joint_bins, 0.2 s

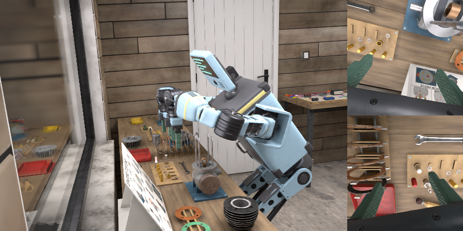R joints 135 33 -81 106 102 -101 61, 488 -130 180, 0 1 -100, -22 98 1, 80. L joints 143 43 -84 102 107 -104 63, 504 203 226, 0 -2 -100, 0 100 -2, 110. Torso joints 263. Base. Camera 755 1567 672, -17 -96 -23, -98 19 -6

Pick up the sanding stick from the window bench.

125 108 122 88 117 130 57 116 128 128 128 128 128 128 128 255 128 128 128 128
